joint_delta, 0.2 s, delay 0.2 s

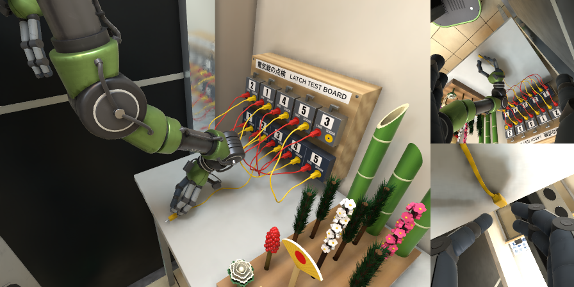R joints 56 -1 60 34 -89 117, 211 -315 819, -46 58 -67, -89 -34 31, 23, tips 0 -20 145, 12 19 147, -12 20 147. L joints -60 -2 140 -25 -94 -144, 309 -92 1223, 8 -21 -97, 96 -26 14, 126, tips 0 75 145, 12 -74 147, -12 -74 147. Torso joints 836. Base. Camera -282 -404 1370, 83 -4 -56, -5 -100 0

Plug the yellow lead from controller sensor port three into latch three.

R504505469499521484492t500504499i500497499m500496500 B500500500
